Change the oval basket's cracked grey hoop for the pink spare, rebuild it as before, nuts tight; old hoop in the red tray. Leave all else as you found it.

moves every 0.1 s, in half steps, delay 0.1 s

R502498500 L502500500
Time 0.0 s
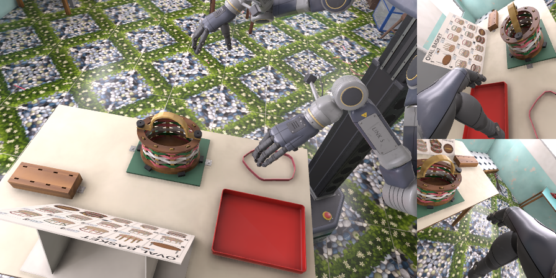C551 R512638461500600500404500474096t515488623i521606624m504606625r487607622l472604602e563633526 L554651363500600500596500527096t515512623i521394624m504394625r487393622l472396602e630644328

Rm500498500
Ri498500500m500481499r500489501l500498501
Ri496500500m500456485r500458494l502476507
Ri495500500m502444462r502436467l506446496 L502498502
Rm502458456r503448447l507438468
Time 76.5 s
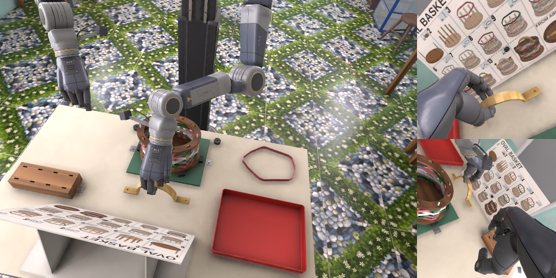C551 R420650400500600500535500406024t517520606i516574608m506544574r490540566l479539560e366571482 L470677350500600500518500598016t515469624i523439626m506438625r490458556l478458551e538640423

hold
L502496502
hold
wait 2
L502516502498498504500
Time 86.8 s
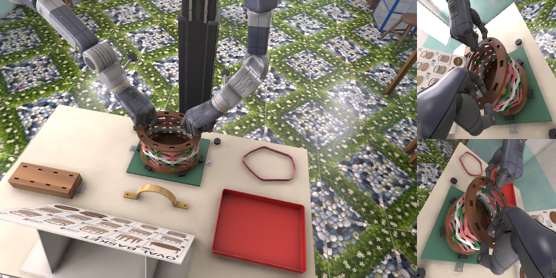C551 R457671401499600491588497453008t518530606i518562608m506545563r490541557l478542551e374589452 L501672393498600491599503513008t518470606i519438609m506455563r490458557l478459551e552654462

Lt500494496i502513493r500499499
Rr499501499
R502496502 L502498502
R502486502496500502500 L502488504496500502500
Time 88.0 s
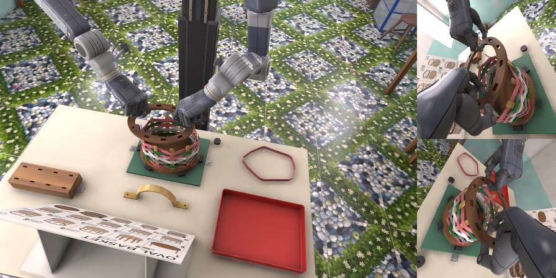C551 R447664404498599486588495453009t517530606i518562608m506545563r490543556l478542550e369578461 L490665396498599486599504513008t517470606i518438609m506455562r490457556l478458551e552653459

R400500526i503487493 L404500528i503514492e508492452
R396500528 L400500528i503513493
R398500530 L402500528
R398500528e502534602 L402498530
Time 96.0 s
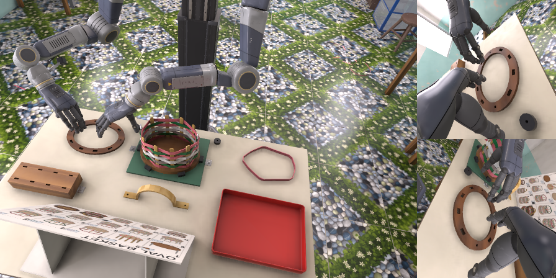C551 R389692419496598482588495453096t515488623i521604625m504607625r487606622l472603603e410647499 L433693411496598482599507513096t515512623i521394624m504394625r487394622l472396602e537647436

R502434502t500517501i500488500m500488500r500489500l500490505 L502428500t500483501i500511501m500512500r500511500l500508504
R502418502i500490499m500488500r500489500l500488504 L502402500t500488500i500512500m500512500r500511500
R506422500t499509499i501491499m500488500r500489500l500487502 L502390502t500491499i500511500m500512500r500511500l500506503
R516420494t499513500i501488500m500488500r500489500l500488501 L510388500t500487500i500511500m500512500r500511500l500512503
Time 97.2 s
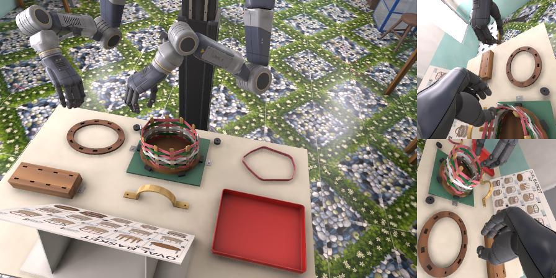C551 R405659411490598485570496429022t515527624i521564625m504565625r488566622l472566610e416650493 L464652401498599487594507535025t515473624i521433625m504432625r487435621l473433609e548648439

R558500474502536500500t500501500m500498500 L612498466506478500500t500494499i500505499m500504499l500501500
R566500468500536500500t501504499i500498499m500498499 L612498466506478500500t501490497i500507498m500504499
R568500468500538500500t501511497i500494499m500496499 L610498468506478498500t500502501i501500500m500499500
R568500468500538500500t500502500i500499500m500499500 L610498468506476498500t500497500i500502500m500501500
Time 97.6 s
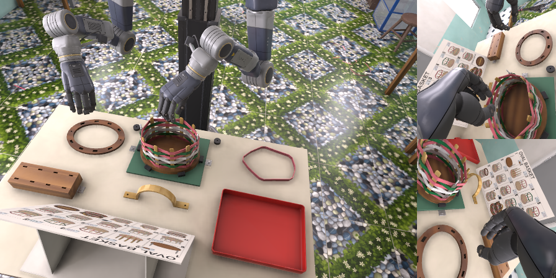C551 R419660404487599490548497412014t515532624i521561625m504562625r488564622l472565610e428653490 L488652394499600491587505550011t516464622i521440624m504437624r487436621l473434609e553652451

R568500470500538500500t500498501i500502501 L610496466506476500500t500493498i500504499m500503499
R568502470502538502500 L610496466506478500500t500501500i500499500m500499500
R566502468502538502500m500501500 L608496468506478500500t499505502i500496501m500500501
R564502468500538500500t500499500 L608496468506478500500
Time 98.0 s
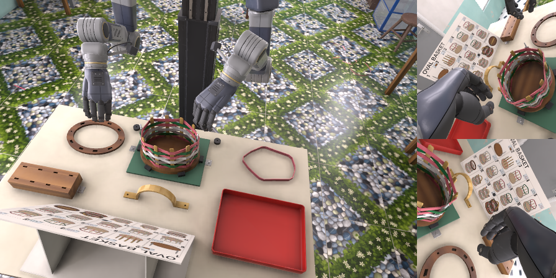C551 R433660397483598495521499402017t515531624i521563626m504563625r488564622l472565610e428653487 L512651387499600496577503564013t515466623i521439625m504437625r487436621l473434609e554653456

R564502468500538500500 L608496468506478498500i500498501m500500501e526494488
R566500468500538500500 L598496470506480498500t500501500e530492484
R566500468500538500500 L584496476504482500500e524494486
R568500468500538498500 L552498486502488500500
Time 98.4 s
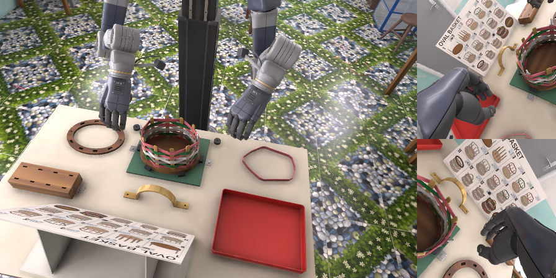C551 R447660390482598501493499400017t515531624i521563626m504563625r488564622l472565610e418650470 L533650380500600500566500575017t515469624i521437626m504437625r487436621l473434609e559651453

R568500468500538498500 L520498496
R564500470500536500500
R560500474500532500500
R540498484500522498500
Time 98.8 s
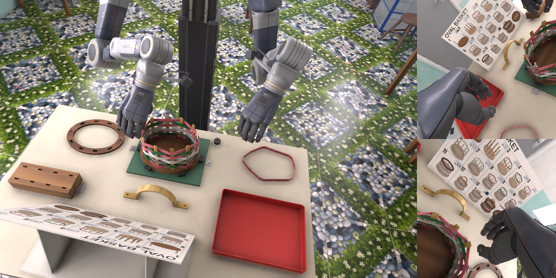C551 R461661383483598506466500406017t515531624i521563626m504563625r488564622l472565610e423643450 L536650379500600500564500577017t515469624i521437626m504437625r487436621l473434609e560651453

R516498496
hold
hold
hold
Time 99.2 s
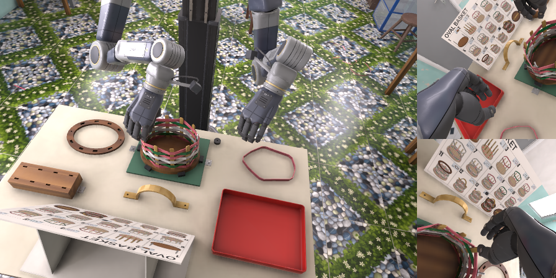C551 R463661382484598506463500407017t515531624i521563626m504563625r488564622l472565610e425643448 L536650380500600500564500576017t515469624i521437626m504437626r487436621l473434609e560651453

hold
R498500502 L498500502
R496500504 L496498502
hold
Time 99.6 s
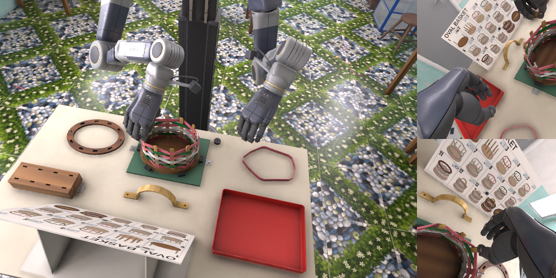C551 R463661382484598506463500407017t515531624i521563626m504563625r488564622l472565610e425643448 L536650379500600500564500577017t515469624i521437626m504437626r487436621l473434609e560651453

R498500502
hold
R500500502
R500518502
R500540502e496508516
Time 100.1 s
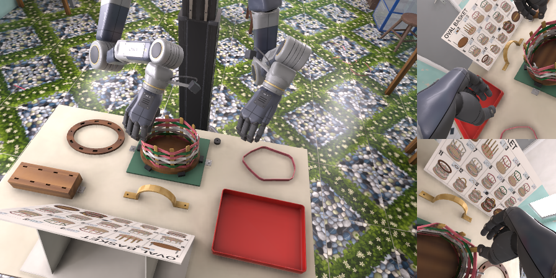C551 R463661382484598506463500407017t515531624i521563626m504563625r488564622l472565610e425643448 L536650379500600500564500576017t515469624i521437626m504437625r487436621l473434609e560651453

R498546500
R498538500
R500532502
R500526504
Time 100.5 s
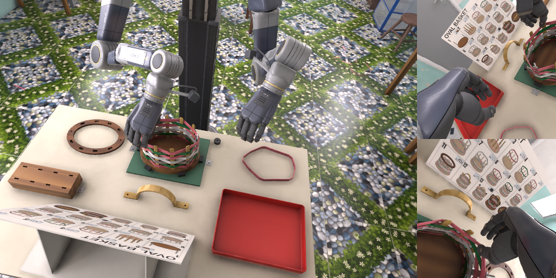C551 R462670382484598507463500407017t515531624i521563626m504563625r488564622l472565610e424645453 L536650379500600500564500576017t515469624i521437626m504437626r487436621l473434609e560651453

R500518504
hold
hold
Rt500502500i500497500m500498500r500497500l500496500
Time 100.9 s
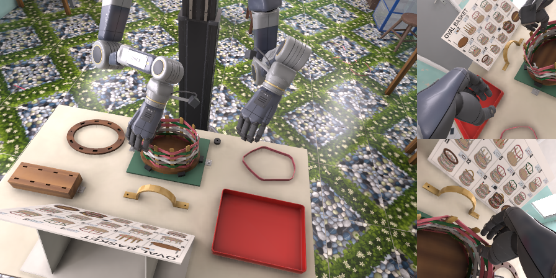C551 R463674382484598506463500407017t515531624i521563626m504563625r488564622l472565610e424646454 L536650379500600500564500576017t515469624i521437626m504437625r487436621l473434609e560651453

Rt500505500i500494500m500495500r500494500l500494500
Rl500494500
Rt500504500i500494500m500495500r500494500l500494500
Rt500504500i500494500m500495500r500494500l500494500
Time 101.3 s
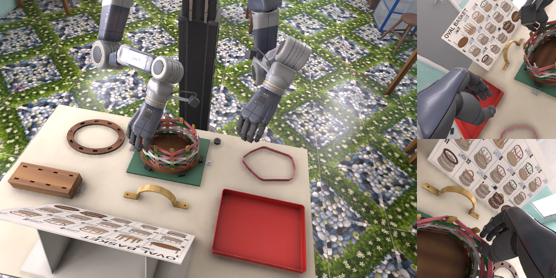C551 R463674382484598506463500407008t515535624i521558626m504559625r488558622l472559610e424646454 L536650379500600500564500576017t515469624i521437626m504437625r487436621l473434609e560651453

Rt500504500i500494500m500495500r500494500l500494499
Rt500504500i500495499m500495500r500495499
Rt500505500m500496500
Rt500505498i499496498m500500499r500495500l500496500
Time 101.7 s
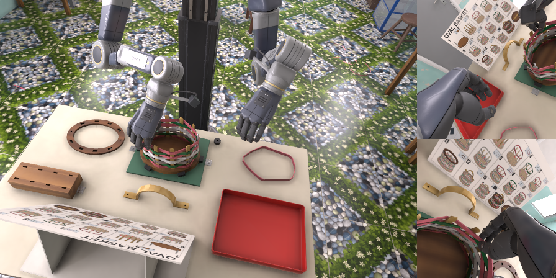C551 R463674382484598506463500407000t515538625i521552626m504553626r487551621l472553609e424646454 L536650379500600500564500576017t515469624i521437626m504437625r487436621l473434609e560651453

Rt501511495i499493497m500499498
R498498502t502517492i499490496m500497497
R498486502496496502500t502516494
R500468502492492504500
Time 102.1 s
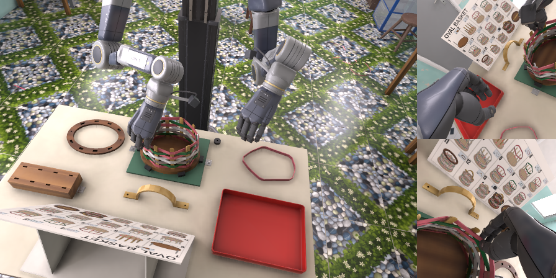C551 R462672382483598505464499407000t515540623i521552626m504553624r487547622l472549609e424646454 L536650379500600500564500576017t515469624i521437626m504437626r487436621l473434609e560651453

R500456504490490504500t501514495i499489496
R500450504492492504500
R500454502
R498460502e494486476
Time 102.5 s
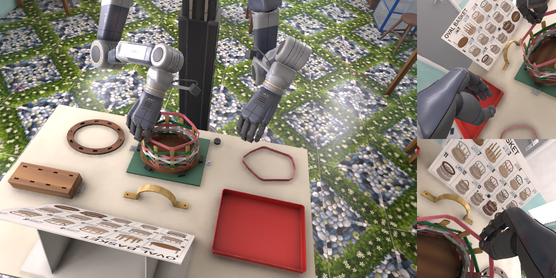C551 R463663382480598499469493405000t516540624i521552626m504553624r488547622l472549609e423645452 L536650380500600500564500576017t515469624i521437626m504437625r487436621l473434609e560651453

R494470504
R490478504
R484486506
R478492508
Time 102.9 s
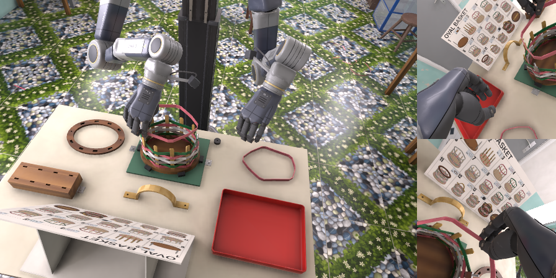C551 R461658383481598499469493405000t515540624i521552626m504553624r487547622l472549609e422643451 L536650379500600500564500576017t515469624i521437626m504437626r487436621l473434609e560651453

R466496512
R450498516
R428500522
R408500528e478520574
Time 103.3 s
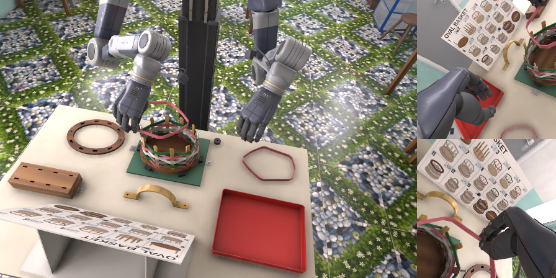C551 R450657386481598499469493405000t515540624i521552626m504553624r487547622l472549609e419647460 L536650379500600500564500576017t515469624i521437626m504437625r487436621l473434609e560651453

R400500530
R398498530
R398498530
R396500530
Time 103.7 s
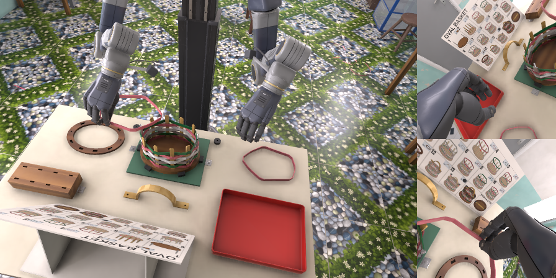C551 R428657392481598499469493405000t515540624i521552626m504553624r487547622l472549609e420651478 L535650380500600500564500576017t515469624i521437626m504437625r487436621l473434609e560651453

R396500530e526510552
R398500530
R400512528
R406528528
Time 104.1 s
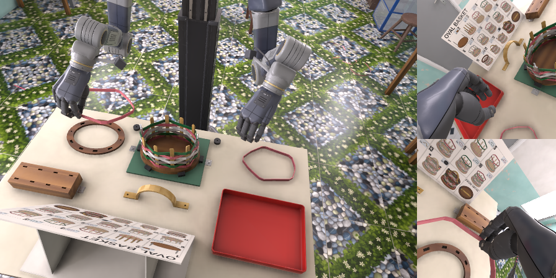C551 R406658398481598499469493405000t515540624i521552626m504553624r487547622l472549609e426653487 L536650379500600500564500576017t515469624i521437626m504437625r487436621l473434609e560651452

R428556522
R454582514
R478598508 L502500502
R494602504
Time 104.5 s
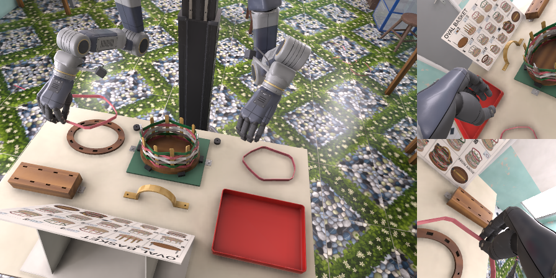C551 R394672401481598499469493405000t515540624i521552626m504553624r487547622l472549609e438654490 L535650380500600500564500576017t515469624i521437626m504437626r487436621l473434609e560651452

R500594502
R502580502
R502550502
hold
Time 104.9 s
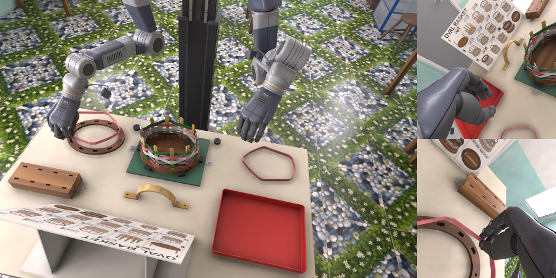C551 R394692401481598499469493405000t515540624i521552626m504553624r487547622l472549609e453653490 L536650379500600500564500576017t515469624i521437626m504437625r487436621l473434609e560651453

hold
R500498502
R500500502i499489495m500497499e504500496
R500514502496506494500e508498494
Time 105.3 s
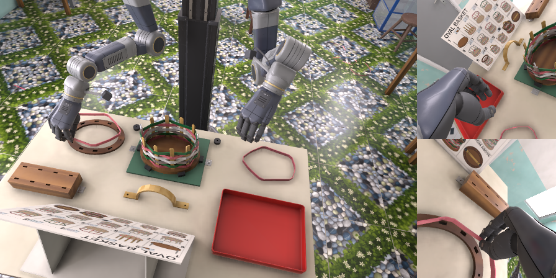C551 R394692401481598499469493405000t515540624i522552626m504553624r487547622l472549609e454653489 L536650380500600500564500576017t515469624i521437626m504437625r487436621l473434609e560651453

R498528500492512488500e510498496
R500532500494510490500
R500524502496506496500t501512495i498491496m501497499
R500514502t500505499i499496499m500499500
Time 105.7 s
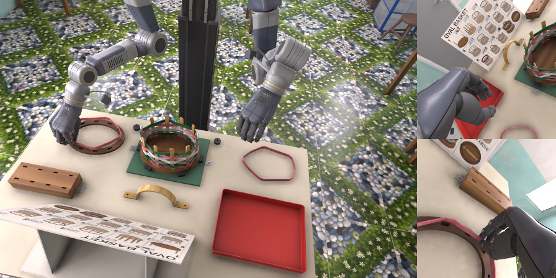C551 R394698400487599496462491408000t515540624i522552625m504553625r487547622l472549609e456653489 L536650379500600500564500576017t515469624i521437626m504437626r487436621l473434609e560651453

R500504502500500500500t500499500i500501500m500501500r500501500
Rt500498500i501502500m499502500r500502500l500502500
Rt500497500i501503500m500503500r500504500l500504500
Rt500497500m500503500
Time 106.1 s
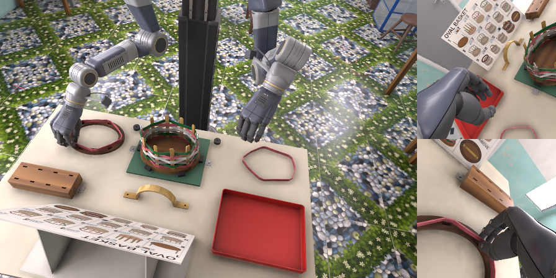C551 R394699400487599496462491408002t515538624i522554626m503555625r487549622l472551609e456653489 L536650379500600500564500576017t515469624i521437626m504437626r487436621l473434609e560651453

Ri500502500l500503500
Rr500501500
R500498502t500497500i500501500m500501500r500502500l500501500
R500480502t500495500i500507500m500505500r500512500l500511500
R500458502i499507500m500505500r500512500
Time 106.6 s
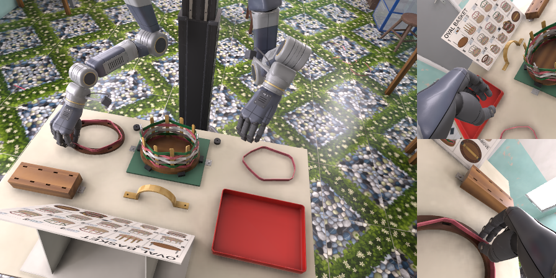C551 R394698401487599496462491408007t515535624i522556626m504558625r487552622l472554609e456653489 L536650379500600500564500576017t515469624i521437626m504437626r487436621l473434609e560651453

R500432502l500508500
R500410502l501504500
R502406502
R504414502t500499501
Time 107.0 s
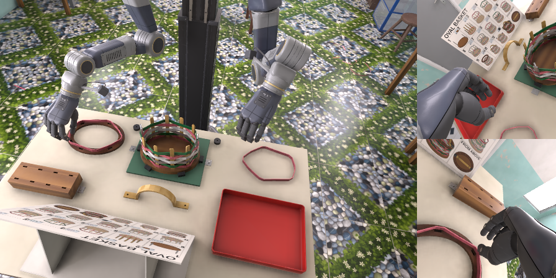C551 R394685400486599496462491408016t515531624i521563626m504562625r487563622l472564609e452654489 L536650379500600500564500576017t515469624i521437626m504437626r487436621l473434609e560651453

R520416496
R538414490
R564432482502492500500e410496494
R586458476504482502500e420492486
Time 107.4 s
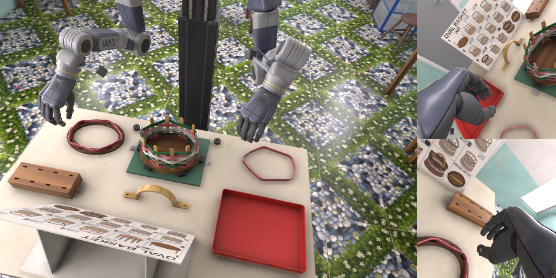C551 R399666399486599496462491408017t515530625i521563626m504563625r487564622l473565609e437654490 L536650380500600500564500576017t515469624i521437626m504437625r487436621l473434609e560651453

R596482474504480502500e440492478
R602494472504482502500e452490470
R602500472504482502500e454488458
R602500472504482500500
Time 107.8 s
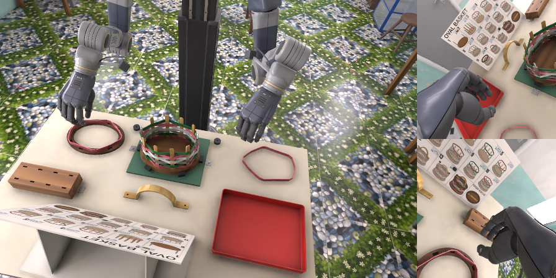C551 R422660392485599497477494403017t515530625i521563626m504563625r487564622l473565609e421652483 L536650379500600500564500576017t515469624i521437626m504437626r487436621l473434609e560651453

R600502472504484500500
R602500470502484500500
R604500472502484502500
R604500472502482502500e494472414
